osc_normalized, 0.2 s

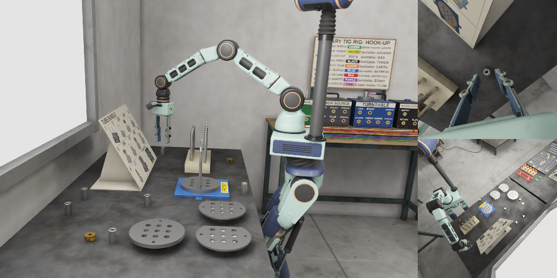R 642 2 937, 0 0 -100, 96 -29 0, 44. Base. Camera 5 1666 1360, 23 -95 -23, -97 -24 4

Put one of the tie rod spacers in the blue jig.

[-0.003, 0.004, -0.093, 0.000, 0.000, 0.000, 0.37, 0.000, 0.000, 0.000]
